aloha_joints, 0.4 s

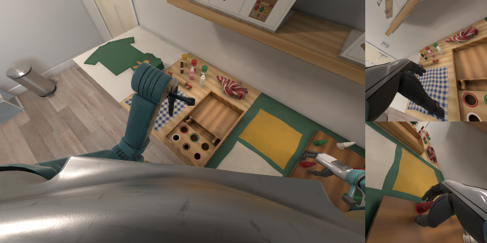R joints -30 33 43 90 80 -60 -67, 247 -558 40, 6 -5 -100, 95 32 4, 43, tips 15 18 124, 24 76 125, 7 76 125. L joints 23 -4 -33 130 -16 -115 24, 403 73 238, 0 0 -100, -100 0 0, 96, tips 15 12 123, 21 -106 124, 4 -106 125. Torso joints 354. Base. Camera 115 6 629, 45 4 -89, 10 -100 0
[0.395, -0.077, -0.581, 2.277, -0.275, -2.012, 0.417, 1.00, 0.015, 0.012, 0.123, 0.021, -0.106, 0.124, 0.004, -0.106, 0.125, -0.529, 0.574, 0.754, 1.575, 1.402, -1.041, -1.162, 0.45, 0.015, 0.018, 0.124, 0.024, 0.076, 0.125, 0.007, 0.076, 0.125, 0.354, 0.000, 0.000, 0.000]

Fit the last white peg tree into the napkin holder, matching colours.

[0.395, -0.077, -0.581, 2.277, -0.275, -2.012, 0.417, 1.00, 0.015, 0.012, 0.123, 0.021, -0.106, 0.124, 0.004, -0.106, 0.125, -0.604, 0.604, 0.844, 1.711, 1.413, -1.102, -1.043, 0.45, 0.015, 0.018, 0.124, 0.024, 0.076, 0.125, 0.007, 0.076, 0.125, 0.354, 0.000, 0.000, 0.000]
